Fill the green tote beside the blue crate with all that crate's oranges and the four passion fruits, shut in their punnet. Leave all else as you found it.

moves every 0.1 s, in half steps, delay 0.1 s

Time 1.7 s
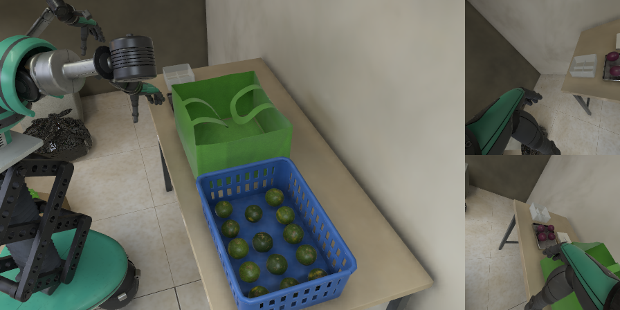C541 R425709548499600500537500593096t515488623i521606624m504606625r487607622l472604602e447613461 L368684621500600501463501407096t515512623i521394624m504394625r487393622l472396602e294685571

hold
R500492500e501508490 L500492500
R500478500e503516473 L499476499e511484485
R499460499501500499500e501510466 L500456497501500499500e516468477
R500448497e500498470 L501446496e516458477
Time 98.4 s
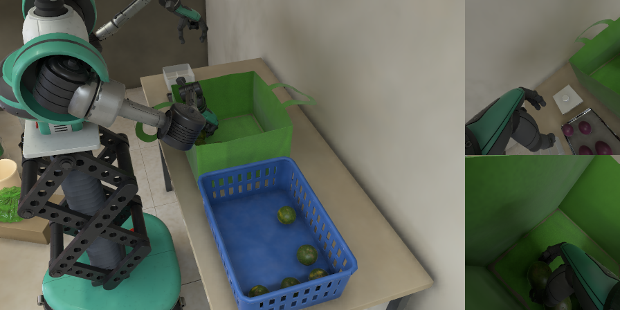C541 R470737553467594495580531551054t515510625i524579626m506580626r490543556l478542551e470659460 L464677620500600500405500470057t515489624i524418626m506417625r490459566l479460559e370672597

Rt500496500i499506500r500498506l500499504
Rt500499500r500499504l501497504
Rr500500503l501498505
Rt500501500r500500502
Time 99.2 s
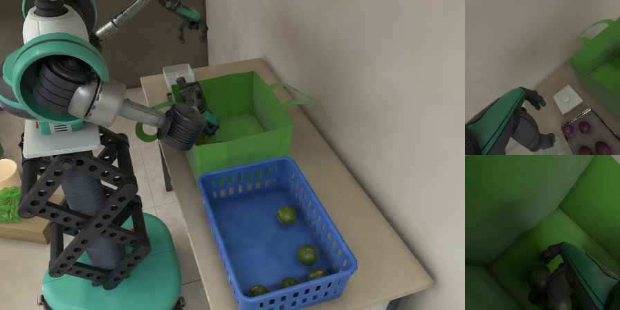C541 R470736553467594495580531551065t515506624i523586626m506586626r490540564l479539559e471658459 L464677620500600500405500470057t515489624i524418626m506417625r490459566l479460559e370672597

R521422471i500503500m500503500r500500502
R533412455e536458446
R543412442500496497500e534452433
R547416434501490493500e528452425
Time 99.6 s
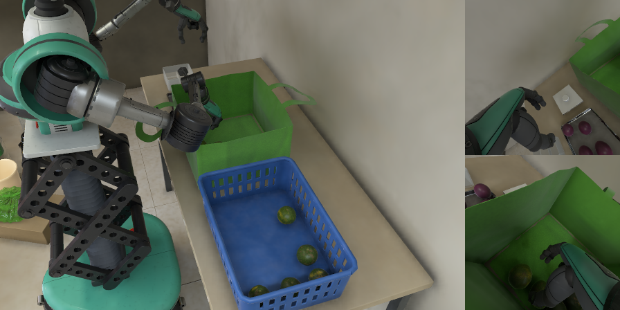C541 R474722547467594496580530551068t515505624i524589626m506589626r490540566l478539560e476653452 L464677620500600500405500470057t515489624i524418626m506417625r490459566l479460559e370672597

R548422430502486489500e521454418
R548428427502484489500e515454416
R551428427504482487500
R552430426504480484500
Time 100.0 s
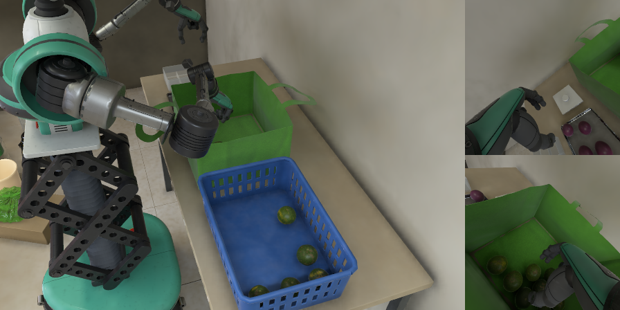C541 R485706532475597495578523559069t515505624i524589626m506589626r490540566l478539560e480643435 L464677620500600500405500470057t515489624i524418626m506417625r490459566l479460559e370672597

R553434424503478481500
R552436423505476480500
R555444420506476481500
R559454415506474481500e462462411
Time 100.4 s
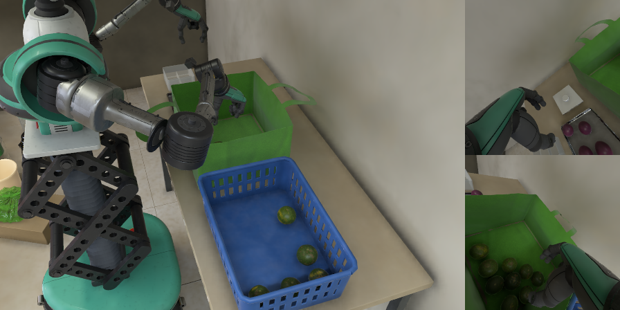C541 R497692516489599495570511571069t515505624i524589626m506589626r490540566l478539560e478634415 L464677620500600500405500470057t515489624i524418626m506417625r490459566l479460559e370672597

R561472412505474480500e455468416
R564488409506476478500e450478424
R564510409505476480500
R564528409505476480500
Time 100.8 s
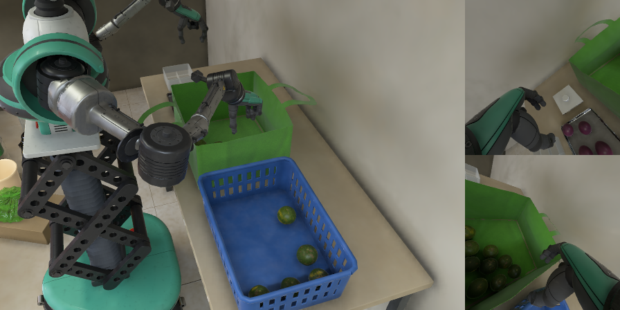C541 R512685496507600500554496584069t515505624i524589626m506589626r490540566l478539560e466628394 L464677620500600500405500470057t515489624i524418626m506417625r490459566l479460559e370672597

R560544414505476480500
R559554418505476480500
R556560421505478480500
R555566423503480481500
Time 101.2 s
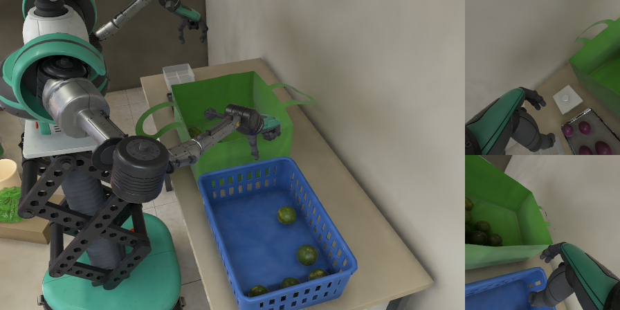C541 R525695478520598507537486592069t515505624i524589626m506589626r490540566l478539560e459628387 L464677620500600500405500470057t515489624i524418626m506417625r490459566l479460559e370672597

R552572428504482484500
R549578434502484486500
R543586442502486489500
R533594452501492493500
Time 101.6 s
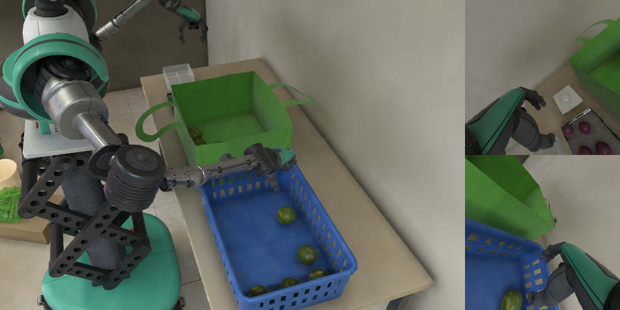C541 R536708465529595512526481595069t515505624i524589626m506589626r490540566l478539560e458633388 L464677620500600500405500470057t515489624i524418626m506417625r490459566l479460559e370672597

R520572469501496496500
R509532487
hold
R499498501
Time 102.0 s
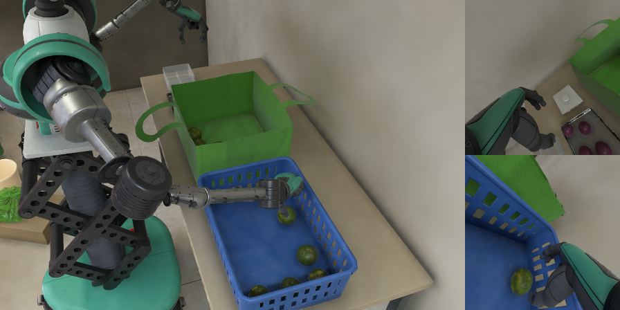C541 R541723458531594514521479595069t515505624i524589626m506589626r490540566l478539560e458643392 L464677620500600500405500470057t515489624i524418626m506417625r490459566l479460559e370672597

hold
hold
R503538503e508518518
R504574504e510540534
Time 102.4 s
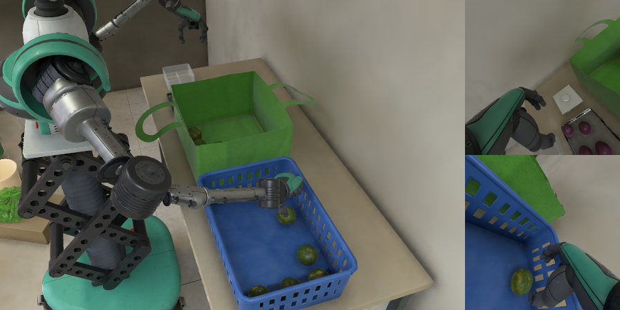C541 R541723458532594514521479595069t515505624i524589626m506589626r490540566l478539560e459644393 L464677620500600500405500470057t515489624i524418626m506417625r490459566l479460559e370672597

R500576503
R499554501
R500526500
R500508500
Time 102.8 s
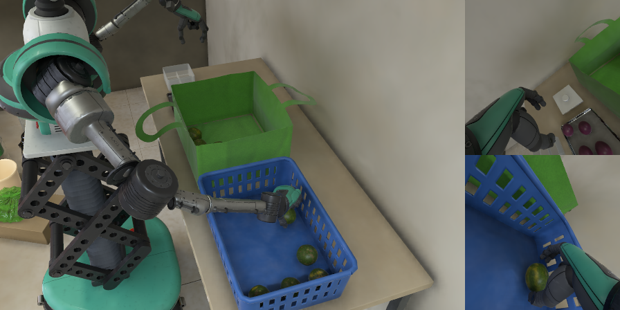C541 R541736458531594514521479595069t515505624i523589626m506589626r490540566l478539560e460651398 L464677620500600500405500470057t515489624i524418626m506417625r490459566l479460559e370672597

hold
Rt500503500i500499500m500497500
Rt500508500i500494500m500492500
Rt500512500i500490500m500488500
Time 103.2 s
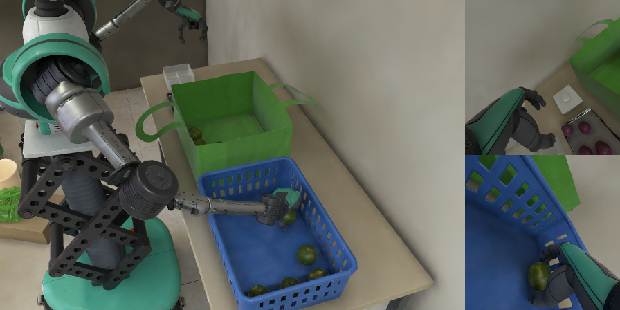C541 R541738458531594514521479595066t515506624i523588626m506588626r490540566l478539560e460652399 L464677620500600500405500470057t515489624i524418626m506417625r490459566l479460559e370672597

Rt500511500i500490500m500488500
Rt500510500i500489500m500495500
Rt500501499i500501499m500498499
Rt500508499i500500499m500496498r500500498l501500498
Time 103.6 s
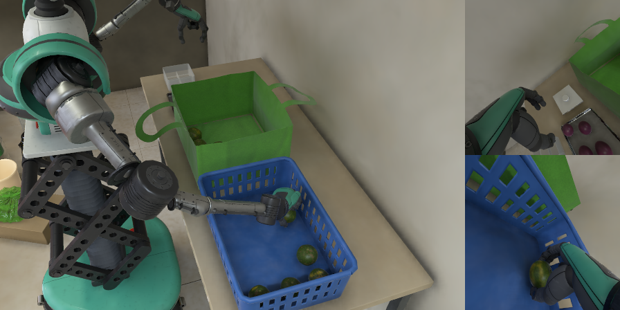C541 R541737458531594514521479595049t515514625i524578626m506579626r490540566l478539560e460652399 L464677620500600500405500470057t515489624i524418626m506417625r490459566l479460559e370672597

Rt501515498i499497499m500492498r500500497
R500494500t501516498i499494500m500492498l501500497
R499474501t500517497i499491499m500489497r500500497l501500497
R496448504i500490499m500488497r500500497
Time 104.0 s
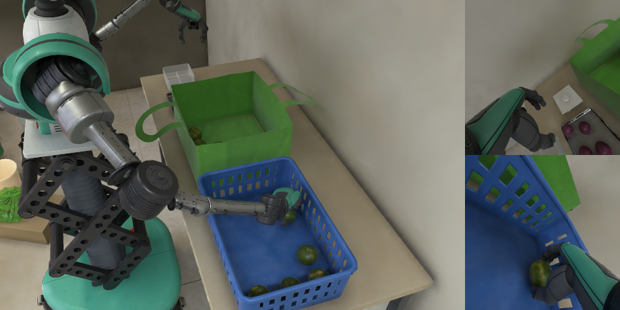C541 R541737458531594514521479595047t516517624i523579625m506579625r491540563l479539557e460651398 L464677620500600500405500470057t515489624i524418626m506417625r490459566l479460559e370672597

R491422510l500500497
R485406519m500489498r500500497
R481398526i499493499l500500498e496436466
R478400536t501517497r499501497l500501498e499436475
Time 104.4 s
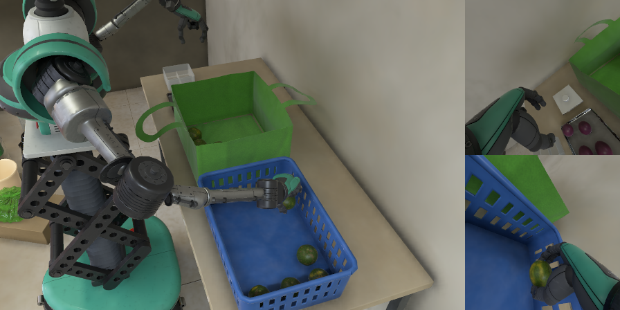C541 R539723461532594513521479595046t515516624i524577625m506577625r491540560l479539554e459642392 L464677620500600500405500470057t515489624i524418626m506417625r490459566l479460559e370672597

R478404548496502502500
R476408559493504505500
R478414572488508508500r500501499l500501499
R481422580481510509500
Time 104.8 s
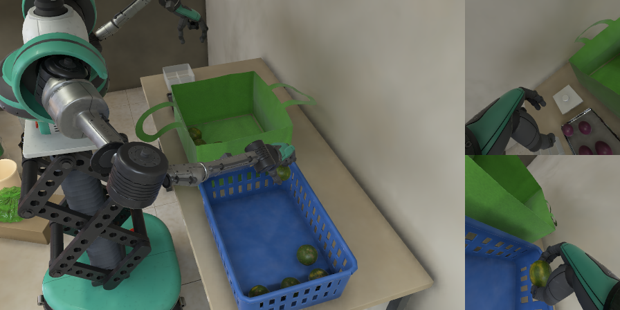C541 R534700472530595509523483596046t516517624i524578625m506577625r490541558l479540552e461628389 L464677620500600500405500470057t515489624i524418626m506417625r490459566l479460559e370672597

R487430588475514510500
R490436594472516510500r500501499l500501499
R490444600471516511500
R492454604471516511500e572474614
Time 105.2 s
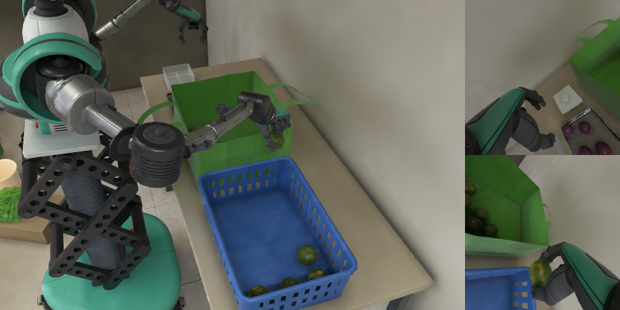C541 R530686490524596488533503594046t516517624i524578625m506577625r490542557l478541551e473624403 L464677620500600500405500470057t515489624i524418626m506417625r490459566l479460559e370672597

R492468609472516510500e564474629
R493486608473514508500e550482635
R493524591479512508500e532502625
R494562568483508506500e516520598
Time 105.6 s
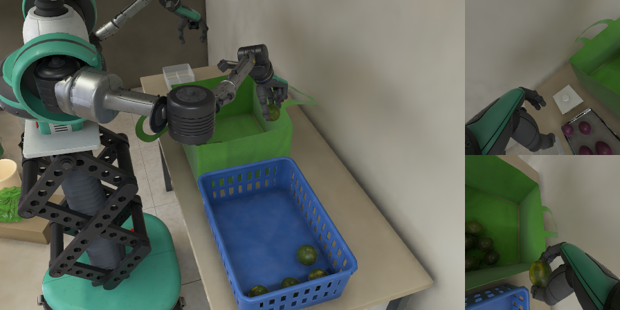C541 R529681512514593467542525587046t516517624i524578625m506577625r490542556l478542551e484621430 L464677620500600500405500470057t515489624i524418626m506417625r490459566l479460559e370672597

R496590537490504502500e504536564
R498606511497502500500e499546531
R499610499e495548514
R497612494e492552514
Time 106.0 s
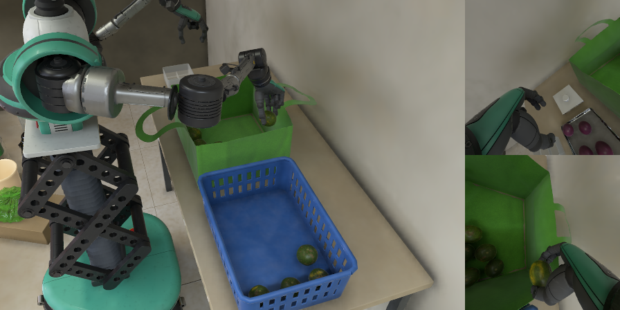C541 R528697518511591460544532584046t516517624i524578625m506577625r490542556l478542551e485627440 L464677620500600500405500470057t515489624i524418626m506417625r490459566l479460559e370672597

R498610496e489552517
R498608496e488550522
R497598497
R500584497t500512498i499494499m500492498r500501500
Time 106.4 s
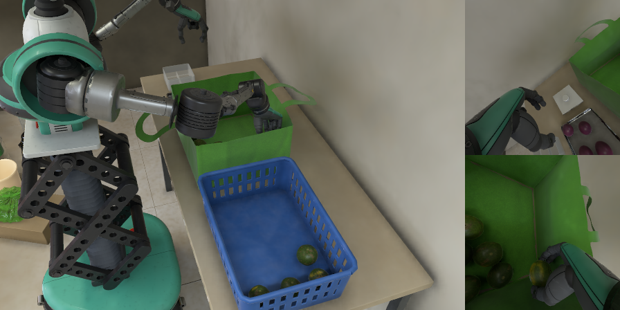C541 R528721518510591460544531584046t516517624i524578625m506577625r490542556l478542551e483637444 L464677620500600500405500470057t515489624i524418626m506417625r490459566l479460559e370672597

R500566497t500504500i500498500m500497500
R499548499t500499500i500501500m500501500r500499500
R500524500t500499500m500501500r500499500
Rt500499500i500502500m500502500
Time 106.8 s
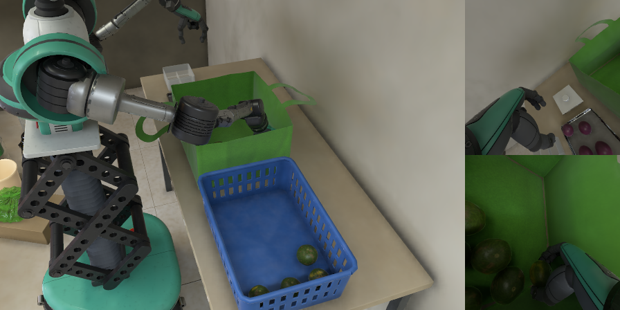C541 R528737518510591461544531584049t515515624i524579625m506579626r490542556l478542551e479646449 L464677620500600500405500470057t515489624i524418626m506417625r490459566l479460559e370672597

R500498500t500498500i500502500m500502500
Rt500495500i500506500m500506500r500500501l500499501
Rt500494500i500506500m500505499r500498503
Rt500496500i500504500r500499506l501498505
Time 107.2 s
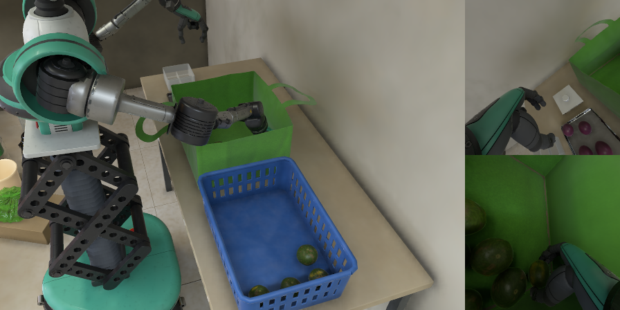C541 R528737518511592461544531584057t515511624i524583625m506583626r490542557l478541551e479646449 L464677620500600500405500470057t515489624i524418626m506417625r490459566l479460559e370672597

Ri499500500l501499504
Ri500499500r500500503l501498504
Ri500499500r500500502l500499504
Rr500500502l500500504
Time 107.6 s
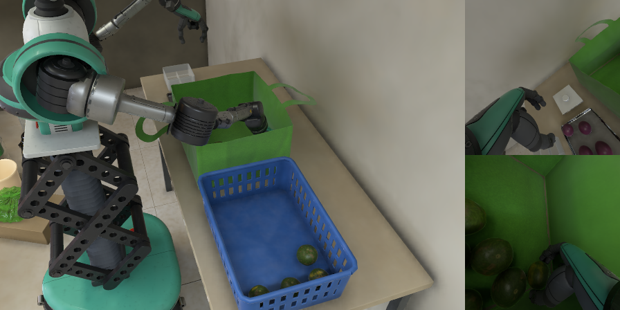C541 R528737518511592461544531584062t515509624i524585625m506585625r490540562l479539556e479646449 L464677620500600500405500470057t515489624i524418626m506417625r490459566l479460559e370672597

R500480500
R500446503r500500502
R499412507t500498500i500502500m500502500r500500502e517454478
R498394509e519444479
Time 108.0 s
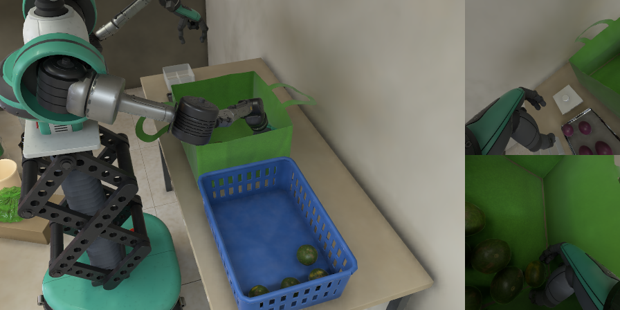C541 R528730518511592461544531584062t515508624i524585625m506585625r490540565l478539560e481641445 L464677620500600500405500470057t515489624i524418626m506417625r490459566l479460559e370672597

R499386510e516446482
R498386509e513448482
R497386500e510448480
R500386489e507448474
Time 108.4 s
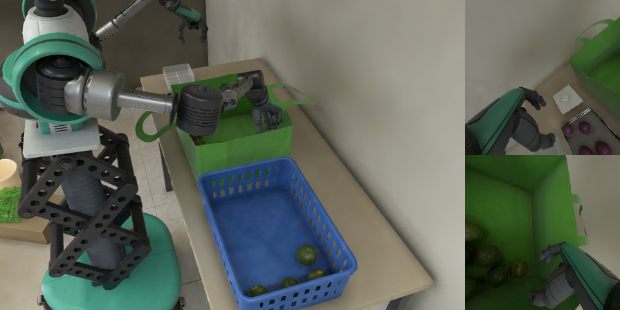C541 R527706520511591461544530584065t515507624i524587625m506587625r490540566l478539560e484629441 L464677620500600500405500470057t515489624i524418626m506417625r490459566l479460559e370672597

R503394467e502452456
R506410440e497460438
R509434413501502501500e489470420
R512460395507508501500e477484400
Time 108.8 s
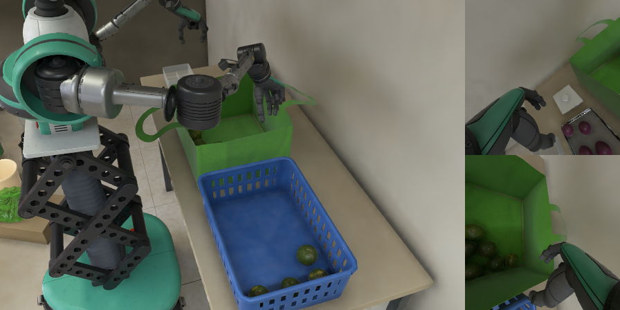C541 R528687513511591461544530584065t515507624i524587625m506587625r490540566l478539560e484622432 L464677620500600500405500470057t515489624i524418626m506417625r490459566l479460559e370672597

R512484386510514501500e467496394
R512502383513516501500e459504397
R513510385516518501500e449508399
R512518383516520501500e442508406
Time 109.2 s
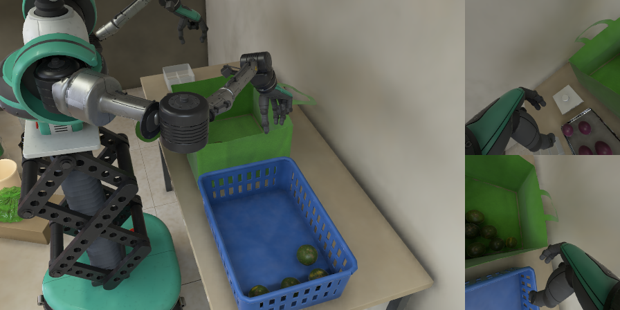C541 R531682487508595469552523582065t515507624i524587625m506587625r490540566l478539560e475621405 L464677620500600500405500470057t515489624i524418626m506417625r490459566l479460559e370672597

R511524385516520501500e440510418
R509528386516520501500e437506426
R509532386514516499500
R511534388510512498500
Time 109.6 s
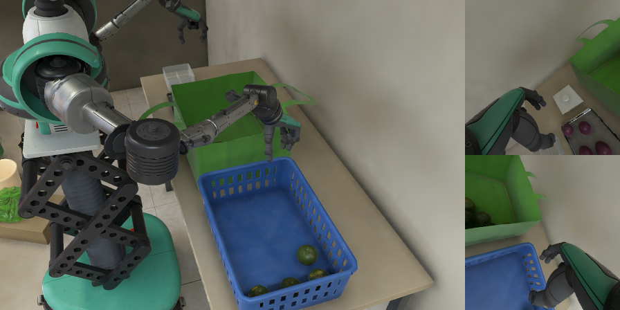C541 R533687463504598479564513576065t515507624i524587625m506587625r490540566l478539560e461622389 L464677620500600500405500470057t515489624i524418626m506417625r490459566l479460559e370672597

R508536391506508500500
R507538392
R507540392
R508542393
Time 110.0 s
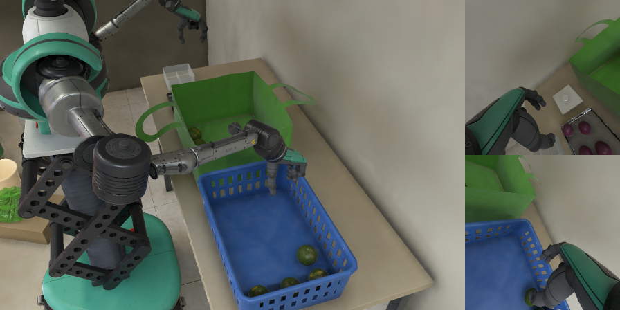C541 R534695440503599483567510573065t515507624i524587625m506587625r490540566l478539560e451623381 L464677620500600500405500470057t515489624i524418626m506417625r490459566l479460559e370672597

R507546395
R505550396
R506554399
R506556402
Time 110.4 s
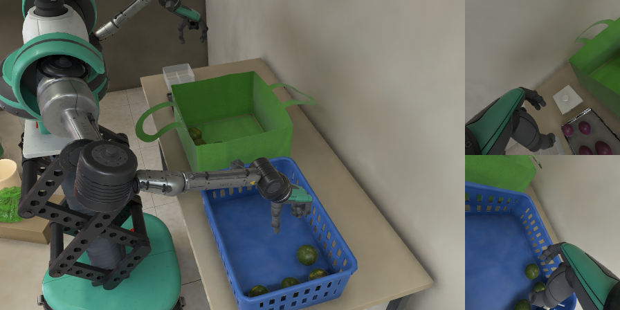C541 R536706418503599483567510573065t515507624i524587625m506587625r490540566l478539560e448623379 L464677620500600500405500470057t515489624i524418626m506417625r490459566l479460559e370672597

R506566411
R505580423
R503568449
R502534477
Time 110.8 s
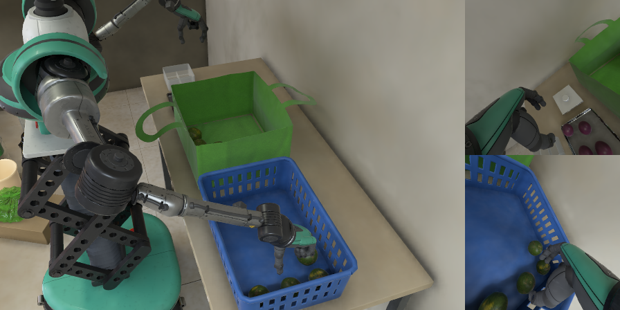C541 R537721400503599483567510573065t515507624i524587625m506587625r490540566l478539560e451628381 L464677620500600500405500470057t515489624i524418626m506417625r490459566l479460559e370672597

hold
hold
hold
hold
